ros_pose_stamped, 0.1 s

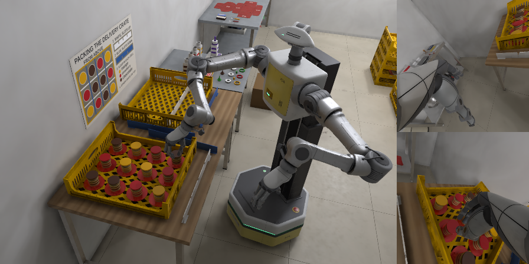R 723 79 950, 0 0 -100, 100 -4 0, 15, tips 16 35 134, 26 67 135, 6 66 135, -11 44 71. L 506 522 1030, 0 0 -100, -99 -17 0, 104, tips 9 10 133, 25 -112 135, 6 -113 135, -11 -113 131. Base. Camera 1105 1173 2032, -32 -71 -63, -92 40 2
right_pose: {position: {x: 0.7228, y: 0.0794, z: 0.9499}, orientation: {x: -0.720, y: -0.694, z: 0.002, w: 0.002}}
right_gripper: {position: 0.0154}
right_thumb: {thumb_x: 0.0159, thumb_y: 0.0345, thumb_z: 0.1340}
right_index: {index_x: 0.0258, index_y: 0.0666, index_z: 0.1352}
right_middle: {middle_x: 0.0064, middle_y: 0.0657, middle_z: 0.1351}
right_ring: {ring_x: -0.0110, ring_y: 0.0437, ring_z: 0.0712}
left_pose: {position: {x: 0.5059, y: 0.5222, z: 1.0303}, orientation: {x: 0.765, y: -0.644, z: 0.000, w: 0.001}}
left_gripper: {position: 0.1037}
left_thumb: {thumb_x: 0.0088, thumb_y: 0.0099, thumb_z: 0.1331}
left_index: {index_x: 0.0249, index_y: -0.1125, index_z: 0.1348}
left_middle: {middle_x: 0.0065, middle_y: -0.1126, middle_z: 0.1353}
left_ring: {ring_x: -0.0114, ring_y: -0.1133, ring_z: 0.1313}
base: {forward: 0.0000, left: 0.0000, turn_left: 0.000}

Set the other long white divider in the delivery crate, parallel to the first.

right_pose: {position: {x: 0.7063, y: 0.0933, z: 0.9439}, orientation: {x: -0.733, y: -0.680, z: 0.001, w: -0.001}}
right_thumb: {thumb_x: 0.0159, thumb_y: 0.0344, thumb_z: 0.1339}
right_index: {index_x: 0.0258, index_y: 0.0670, index_z: 0.1353}
right_middle: {middle_x: 0.0064, middle_y: 0.0650, middle_z: 0.1351}
right_ring: {ring_x: -0.0110, ring_y: 0.0437, ring_z: 0.0704}
left_pose: {position: {x: 0.5058, y: 0.5224, z: 1.0302}, orientation: {x: 0.765, y: -0.644, z: 0.000, w: 0.001}}
base: {forward: -0.0001, left: -0.0001, turn_left: 0.000}
